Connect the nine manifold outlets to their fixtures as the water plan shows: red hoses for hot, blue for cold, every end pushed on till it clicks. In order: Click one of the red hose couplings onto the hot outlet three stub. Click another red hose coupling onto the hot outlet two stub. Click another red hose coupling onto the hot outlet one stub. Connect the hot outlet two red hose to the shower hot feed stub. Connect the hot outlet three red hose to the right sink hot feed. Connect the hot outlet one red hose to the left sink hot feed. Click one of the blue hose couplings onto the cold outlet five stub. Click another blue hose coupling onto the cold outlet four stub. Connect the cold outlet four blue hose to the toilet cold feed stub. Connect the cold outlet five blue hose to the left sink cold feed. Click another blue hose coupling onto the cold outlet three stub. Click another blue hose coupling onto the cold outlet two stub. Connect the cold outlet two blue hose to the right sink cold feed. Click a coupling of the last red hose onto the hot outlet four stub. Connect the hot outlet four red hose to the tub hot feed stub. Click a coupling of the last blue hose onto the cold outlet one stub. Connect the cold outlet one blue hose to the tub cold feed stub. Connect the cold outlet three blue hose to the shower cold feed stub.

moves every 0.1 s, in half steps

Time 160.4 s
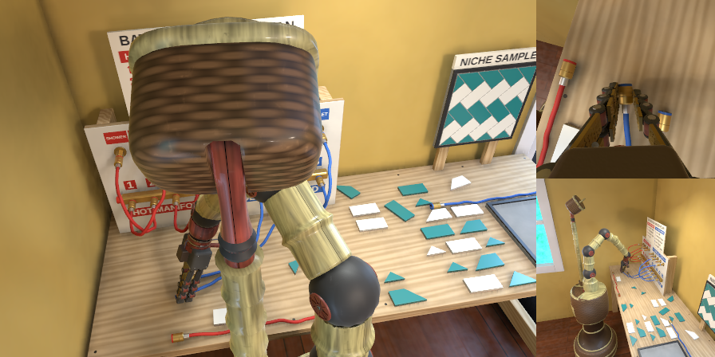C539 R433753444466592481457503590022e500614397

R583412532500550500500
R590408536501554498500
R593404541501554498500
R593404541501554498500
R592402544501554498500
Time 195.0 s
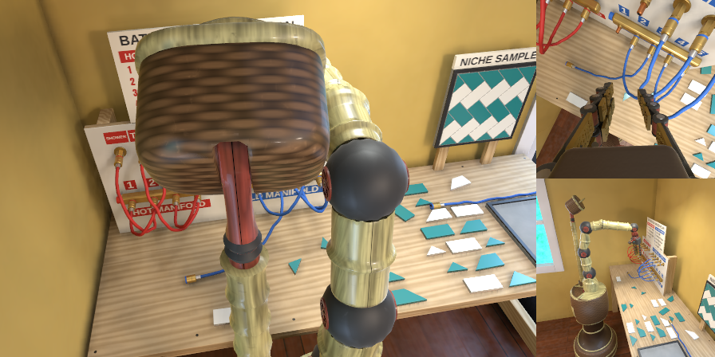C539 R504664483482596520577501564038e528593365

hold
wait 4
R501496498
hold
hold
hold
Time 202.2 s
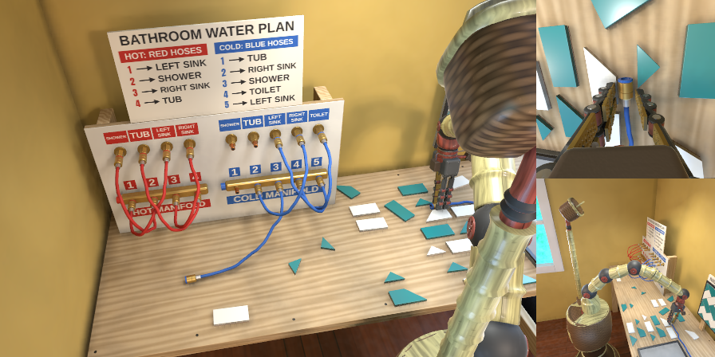C539 R642758537501598481484519597031e621642459

hold
hold
hold
hold
hold
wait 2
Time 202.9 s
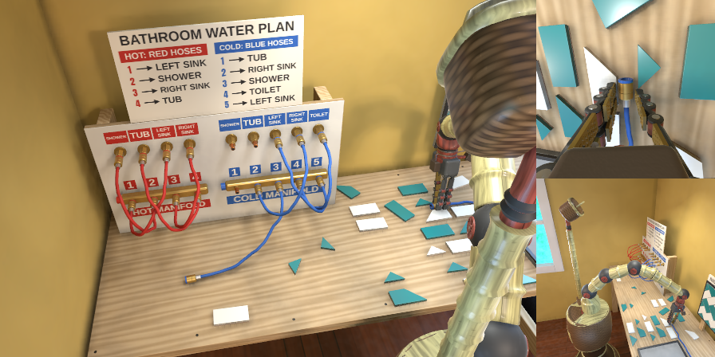C539 R642759537501598480483519597027e621642459

hold
hold
hold
hold
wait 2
R501484498
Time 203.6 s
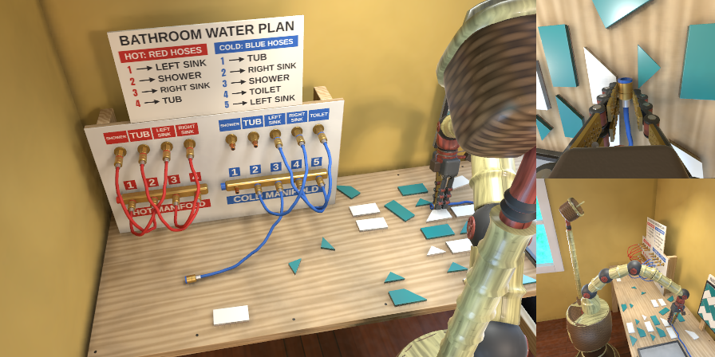C539 R642759537501598480483519597022e621642459

R501474502
R507468512
R513474522
R521490532
R520506534
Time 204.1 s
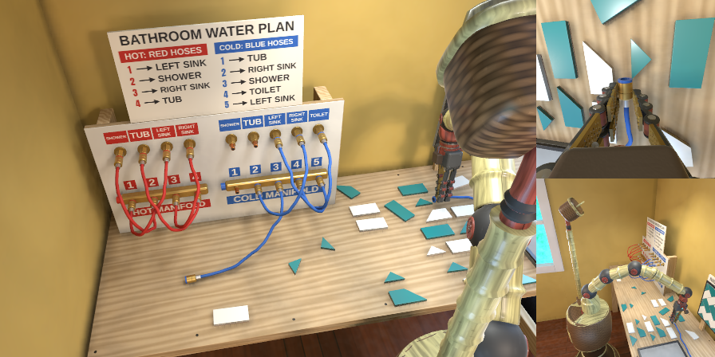C539 R644754542501598480483519597022e623644461

R514518524
R509518515502500499500
R503514503
R501506498
hold
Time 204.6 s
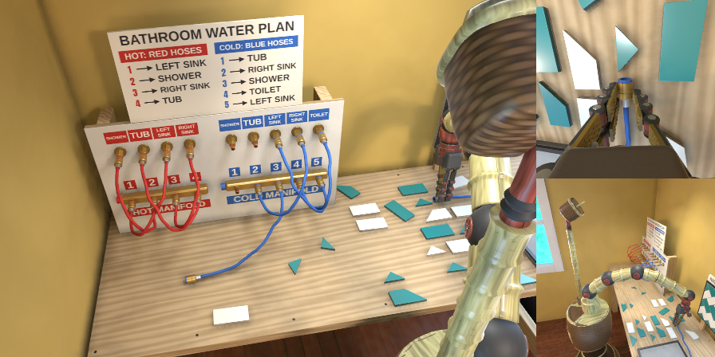C539 R647758546501598481483519597022e624650464

hold
R499498498
hold
hold
R499496498500500500515
R499496498500500500514
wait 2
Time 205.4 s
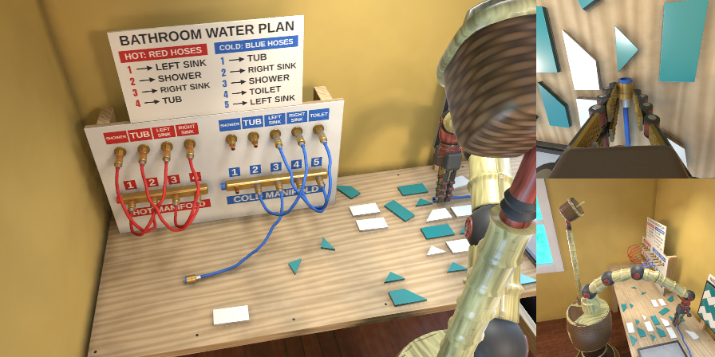C539 R647759546501598481483519597024e624650464

hold
hold
R499496496501502504500
R499498496500504515500
R501500496501506527500
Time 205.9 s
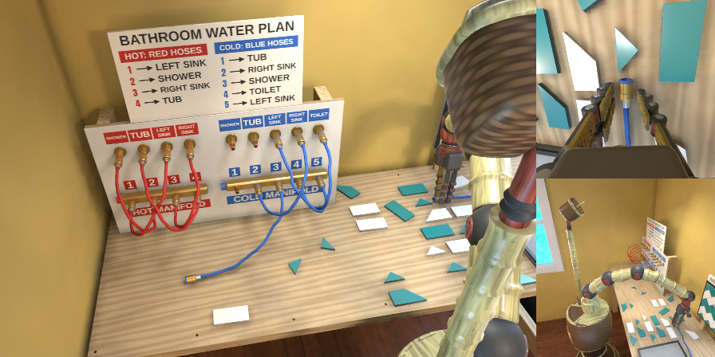C539 R646759546497598481483519597036e625651464

R501500496501508537500
R502498494500508541500
R497498495501506537500
R495500495501504529500
R493500494502504517500
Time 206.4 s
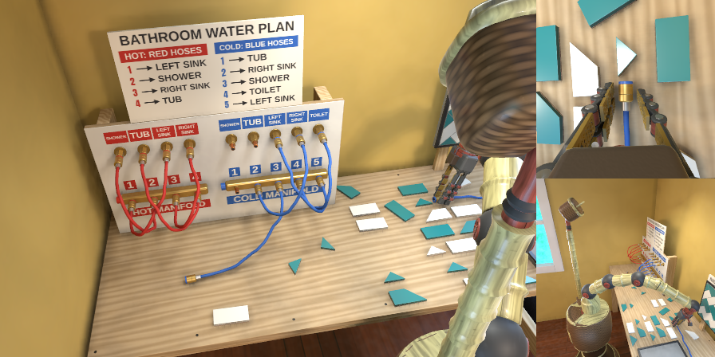C539 R647759546467593482484513598036e636657465

R495500495500502508464
hold
hold
hold
hold
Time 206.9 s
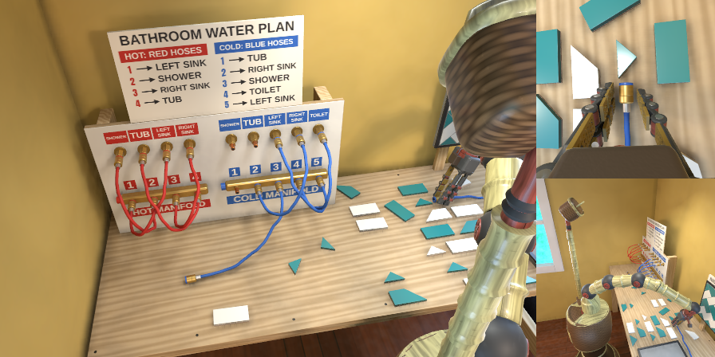C539 R646759545463591483484512598035e637658465

hold
hold
hold
hold
hold
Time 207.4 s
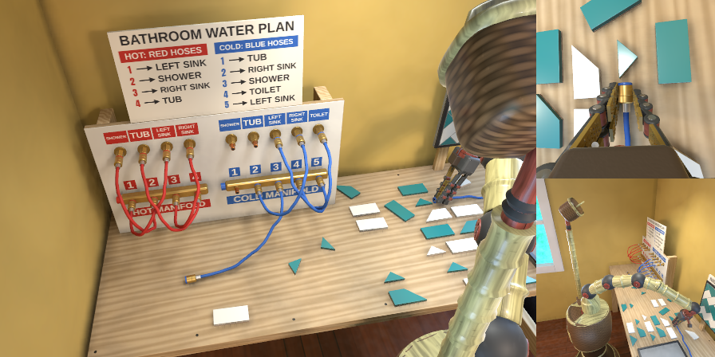C539 R646759545463591482484513598022e637658465

hold
hold
R496484499504500501500
R496464499506502502500
R497432497508502500500
R498408493510502501500
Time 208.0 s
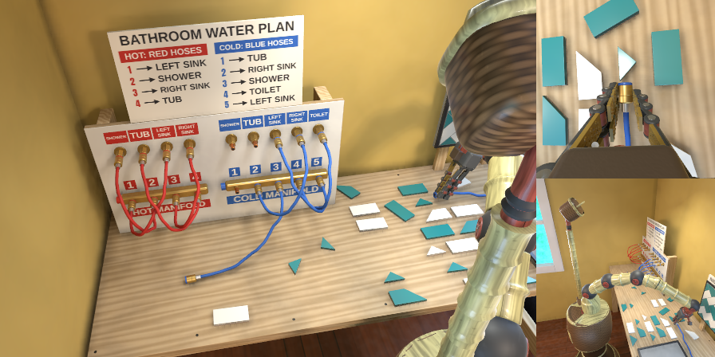C539 R646751545463592486485509599022e637653462

R497382495516500502500
R499368496520500503500
R503358497522500504500
R505358497524500504500
R509360498526500505500
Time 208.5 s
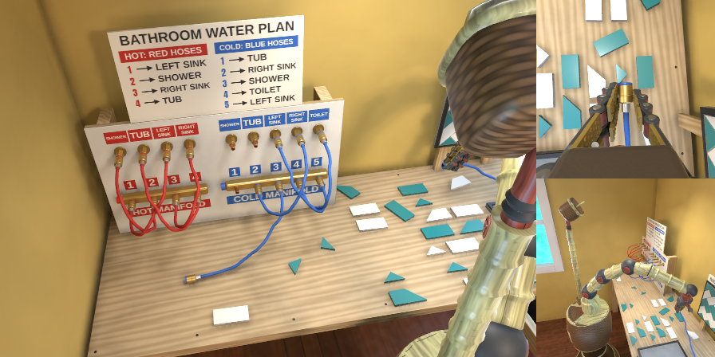C539 R646718545460592504486489598022e635633449

R511360497528500505500
R513360497530500506500
R514358495530500506500
R512358495530500506500
R512358495530500506500
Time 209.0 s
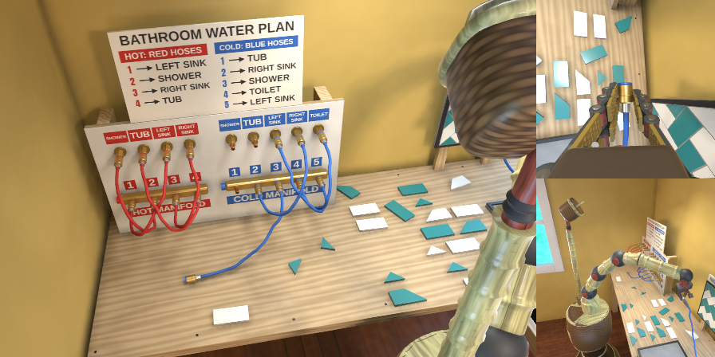C539 R650683545457586527487464592022e633618433

R510360494528500503500
R510360494526502503500
R504358491522504504500
R499360487518504503500
R484368475512510501500
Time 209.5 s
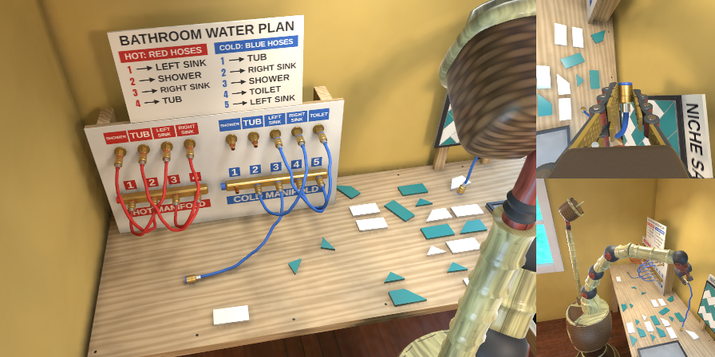C539 R651649543456578544490447584022e632609422

R465384458504516501500
R438420430494524500500
R419456407486530498500
R407482397482532499500
R405492397479532501500
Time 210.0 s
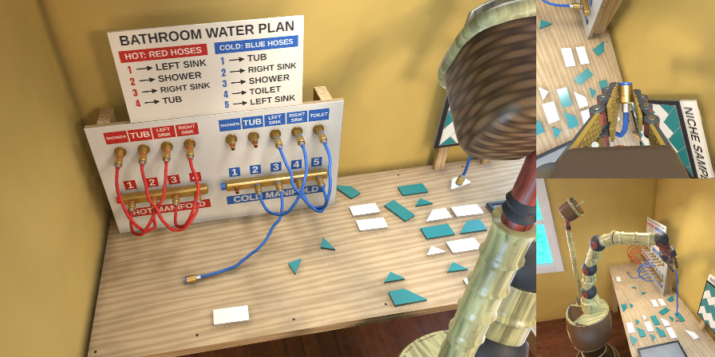C539 R633635523467581548511453588022e616597399

R403498403478530505500
R403502405478528505500
R400504406478526507500
R397504405478524507500
R394506408480524507500
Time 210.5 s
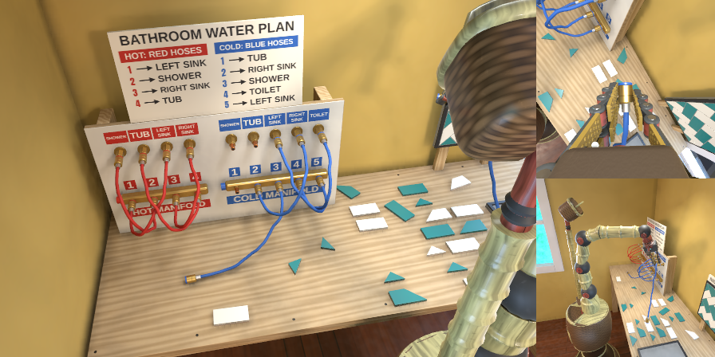C539 R608637500474588540535470588022e604593373

R393506412482522508500
R392508416483520508500
R389508419485518509500
R386510423487518509500
R385510427487516509500
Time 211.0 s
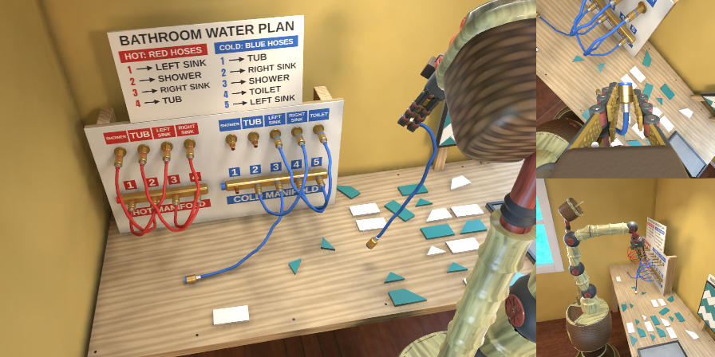C539 R582639482476590535552481584022e604594354

R384512429490514508500
R381512432490512508500
R380514436492512508500
R379514440492510508500
R377516441492510508500
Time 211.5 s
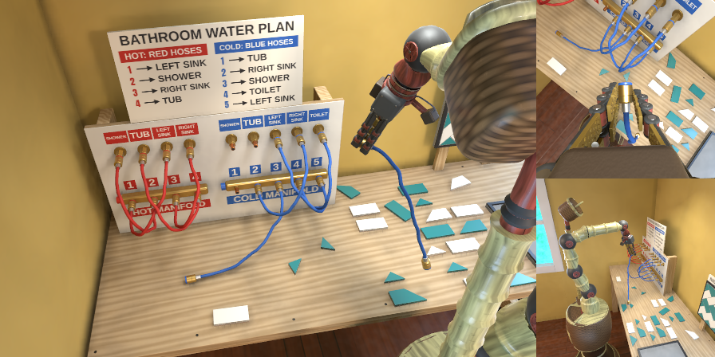C539 R552644465476592532563489577022e613595350

R374516445492510508500
R372520450492508508500
R375520455492506508500
R391518466494506509500
R414514474494504507500
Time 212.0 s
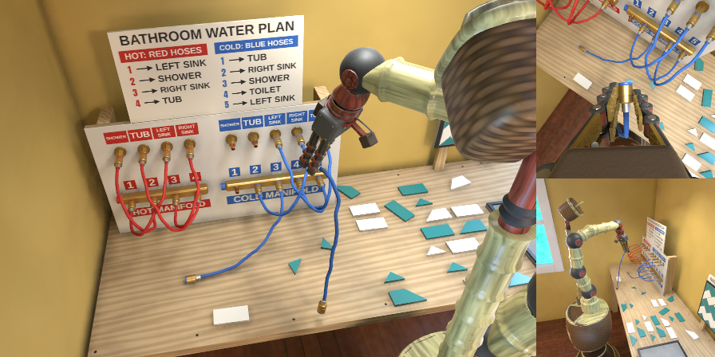C539 R519650453474592529570497571022e613594360

R445508482
R470502490497500503500
R489498495499500504500
hold
hold
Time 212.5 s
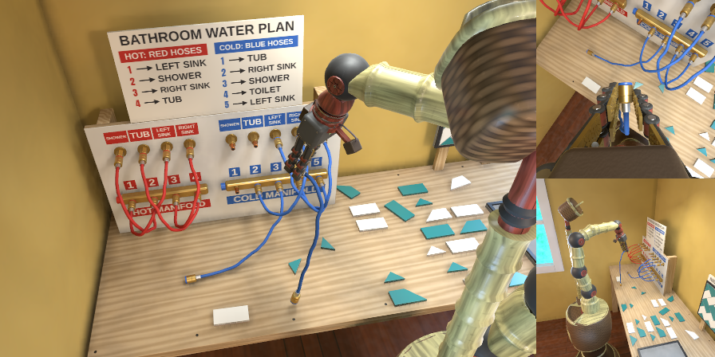C539 R512651451472592528570500571022e611594363

hold
hold
hold
hold
R506498500
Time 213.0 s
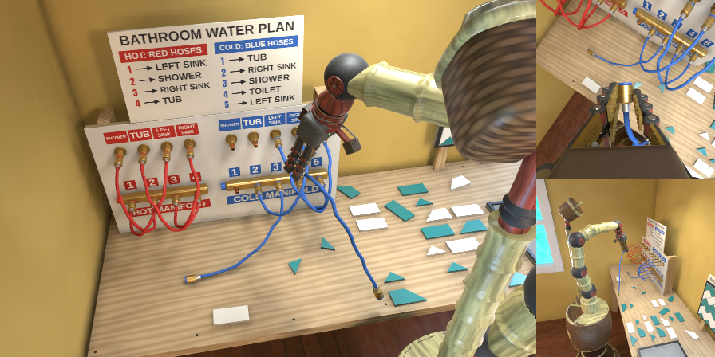C539 R512651451472592528570500571022e611594363

R508498500
hold
hold
R502496499
hold
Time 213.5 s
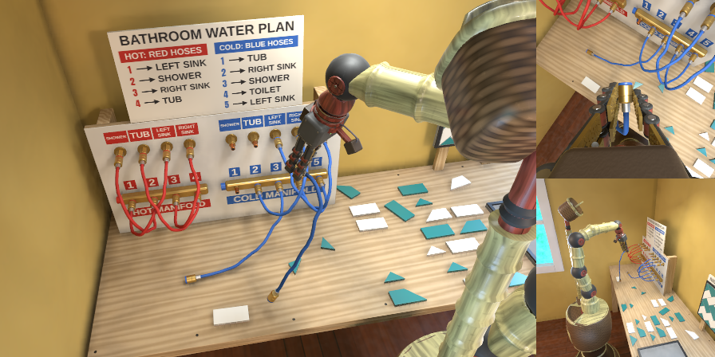C539 R513651451472592528570500571022e611594363

hold
hold
hold
hold
hold
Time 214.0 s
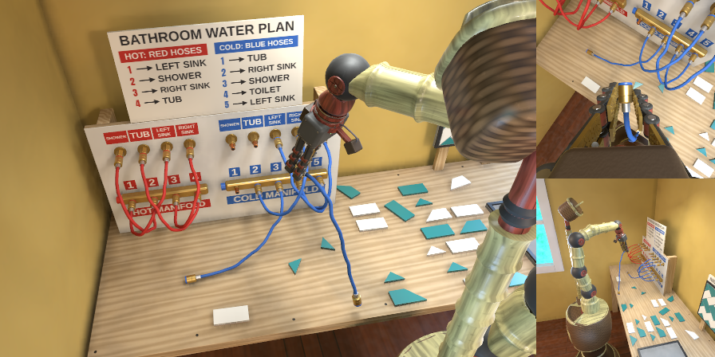C539 R513651451472592528570500571022e611594363

hold
hold
hold
hold
hold
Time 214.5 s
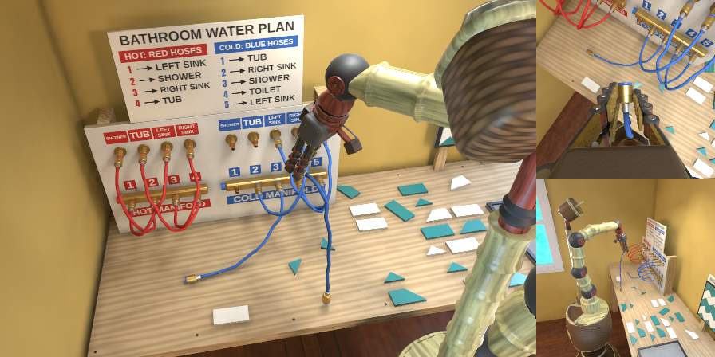C539 R513651451472592528570500571022e611594363

hold
hold
hold
hold
hold
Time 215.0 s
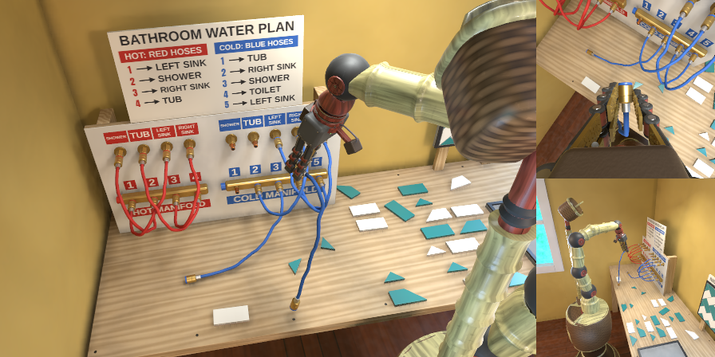C539 R513651451472592528570500571022e611594363

hold
hold
hold
hold
hold
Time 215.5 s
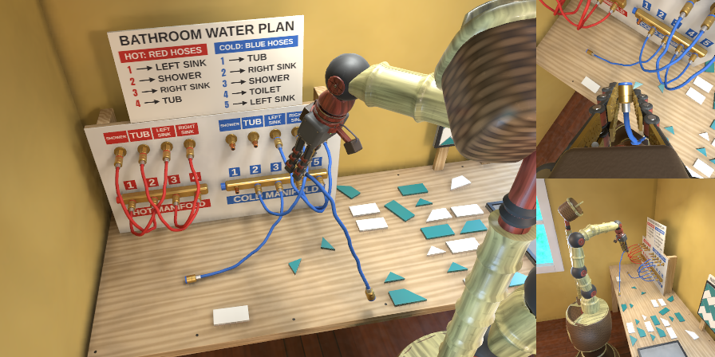C539 R513651451472592528570500571022e611594363

hold
hold
hold
hold
hold
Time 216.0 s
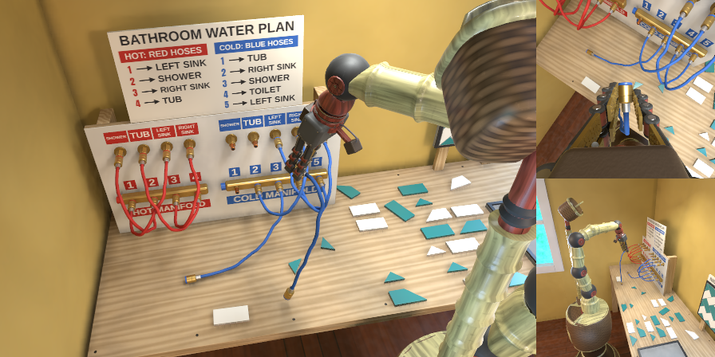C539 R513651451472592528570500571022e611594363

hold
hold
hold
hold
hold
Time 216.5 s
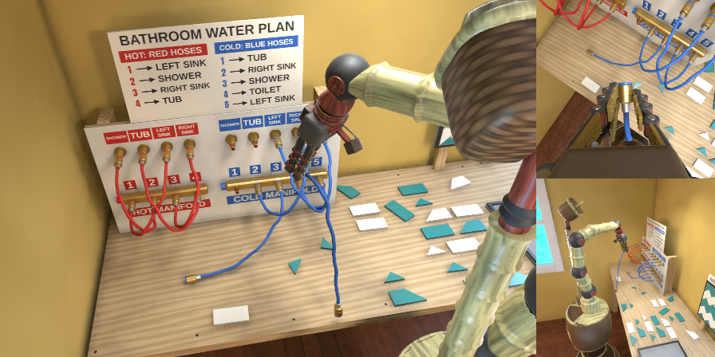C539 R513651451472592528570500571022e611594363

hold
hold
hold
hold
hold
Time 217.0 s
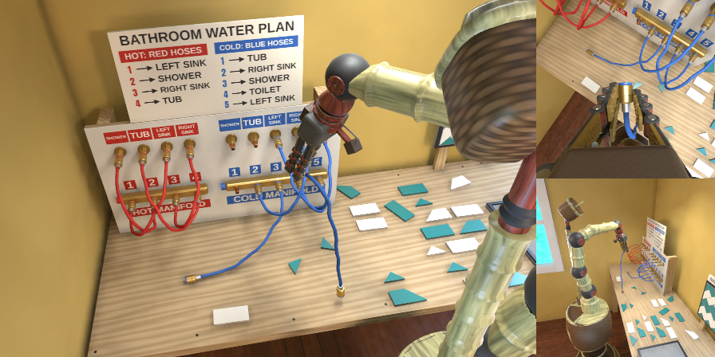C539 R513651451472592528570500571022e611594363

hold
hold
hold
hold
hold
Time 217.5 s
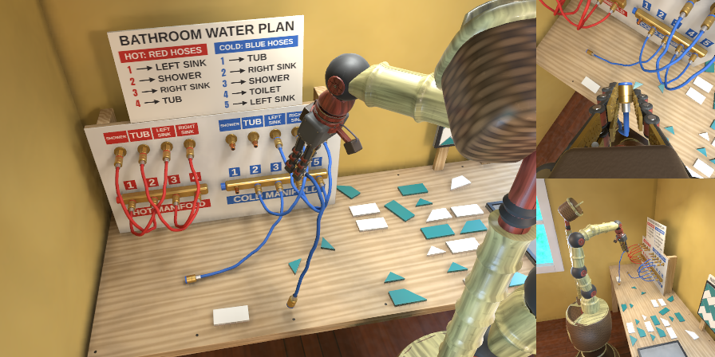C539 R513651451472592528570500571022e611594363

hold
hold
hold
hold
hold
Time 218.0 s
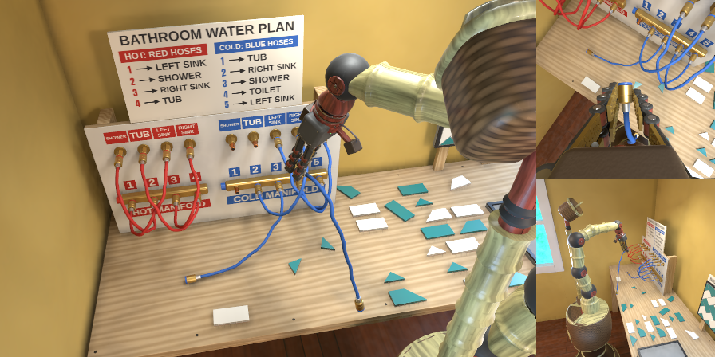C539 R513651451472592528570500571022e611594363

hold
hold
hold
hold
hold
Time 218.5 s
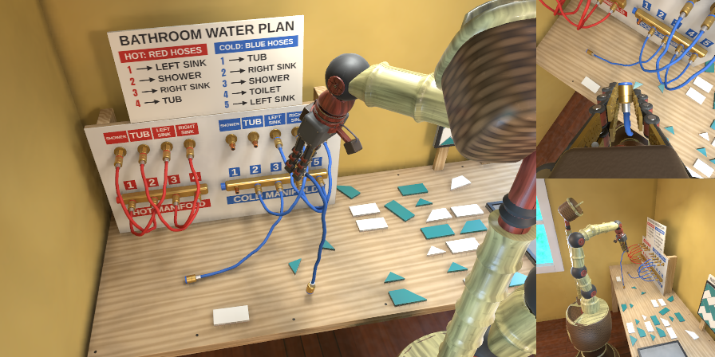C539 R513651451472592528570500571022e611594363

hold
hold
hold
hold
hold
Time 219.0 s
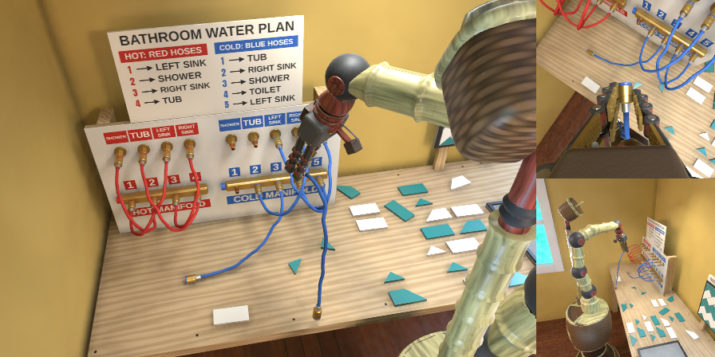C539 R513651451472592528570500571022e611594363

hold
hold
hold
hold
hold
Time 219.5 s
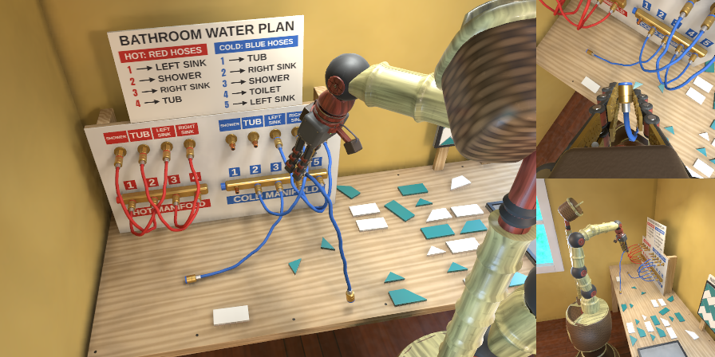C539 R513651451472592528570500571022e611594363

hold
hold
hold
hold
hold
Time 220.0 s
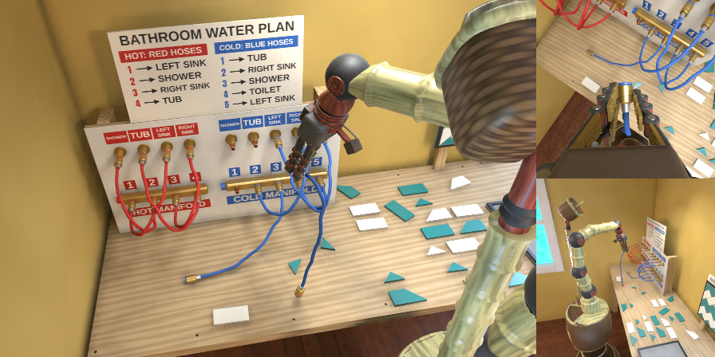C539 R513651451472592528570500571022e611594363

hold
hold
hold
hold
hold
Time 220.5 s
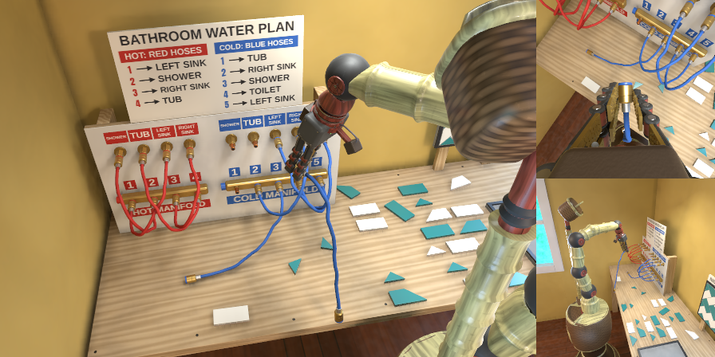C539 R513651451472592528570500571022e611594363

hold
hold
hold
hold
hold
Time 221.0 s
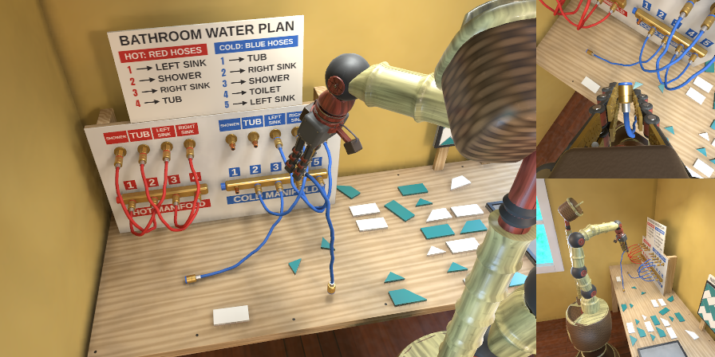C539 R513651451472592528570500571022e611594363

hold
hold
hold
hold
hold
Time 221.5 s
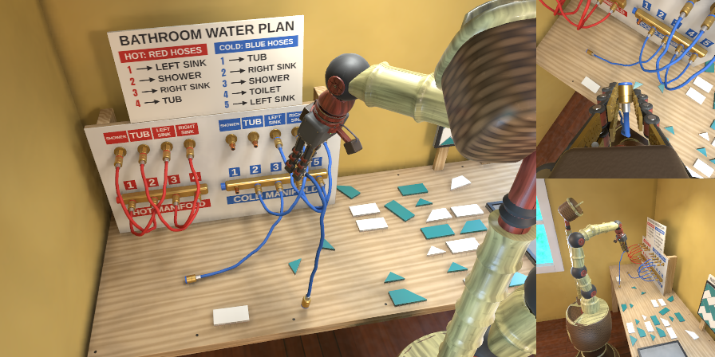C539 R513651451472592528570500571022e611594363

hold
hold
hold
hold
hold
